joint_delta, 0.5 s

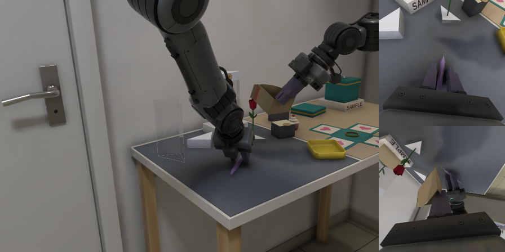R joints -8 28 -50 113 -11 -42 -20, 308 24 171, 40 56 -73, -91 13 -40, 1. L joints 18 43 -79 85 -4 -9 -145, 349 136 20, 36 -53 -76, -83 -56 0, 26. Torso joints 628. Base. Camera -328 713 408, 81 -50 -32, -54 -84 -5

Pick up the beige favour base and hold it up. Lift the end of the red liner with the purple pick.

R500500500500500500500504 L500500500500500500500494 B500500500
